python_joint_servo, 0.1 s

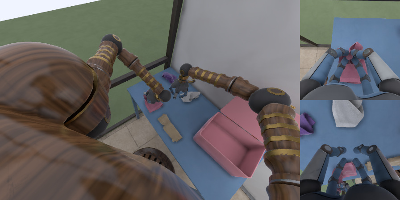R joints 1 79 -107 72 84 -71 -111, 666 158 909, -1 0 -100, -100 -9 1, 38, tips 0 -29 179, 29 0 179, 0 29 179, -28 -1 179. L joints 44 83 -134 121 44 -97 -62, 528 359 899, 23 61 -76, 84 26 47, 16, tips 0 16 179, 17 -2 179, 0 -19 177, -17 2 177. Torso joints 458. Base. Head 35 58. Camera 95 43 1684, 43 30 -85, 57 -82 0
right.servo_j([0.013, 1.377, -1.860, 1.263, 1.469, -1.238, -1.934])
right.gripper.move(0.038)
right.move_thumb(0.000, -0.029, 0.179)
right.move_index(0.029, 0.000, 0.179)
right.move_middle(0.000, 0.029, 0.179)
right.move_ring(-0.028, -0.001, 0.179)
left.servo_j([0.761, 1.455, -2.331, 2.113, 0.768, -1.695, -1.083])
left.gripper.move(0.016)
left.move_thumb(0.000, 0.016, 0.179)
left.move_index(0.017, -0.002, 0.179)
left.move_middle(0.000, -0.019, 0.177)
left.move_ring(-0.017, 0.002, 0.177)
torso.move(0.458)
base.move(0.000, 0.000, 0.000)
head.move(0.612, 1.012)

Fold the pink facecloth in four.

right.move_thumb(0.000, -0.030, 0.179)
left.servo_j([0.671, 1.400, -2.352, 2.076, 0.762, -1.810, -1.016])
left.gripper.move(0.001)
left.move_thumb(0.000, 0.007, 0.175)
left.move_index(0.006, 0.000, 0.173)
left.move_middle(0.000, -0.010, 0.173)
left.move_ring(-0.009, 0.000, 0.173)
head.move(0.611, 1.012)
